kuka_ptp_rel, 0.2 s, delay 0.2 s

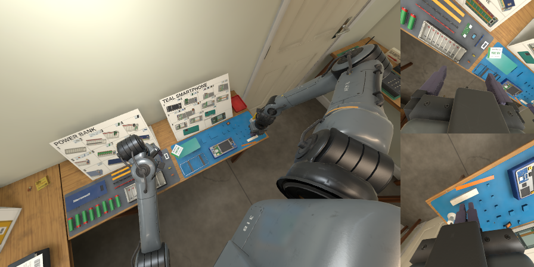R joints -3 89 -63 100 -25 -10 -43, 167 -547 52, 0 0 -100, 68 74 0, 8. L joints 24 -8 -41 90 25 -115 18, 462 -30 241, 0 0 -100, 0 -100 0, 94. Torso joints 593. Base. Head -52 66. Camera 197 -47 901, 25 -32 -91, -79 -62 0

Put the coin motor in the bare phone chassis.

R: PTP_REL {A1 0.98, A2 -1.65, A3 1.92, A4 1.24, A5 -3.29, A6 -2.39, A7 20.91}
R: GRIP(7.0)
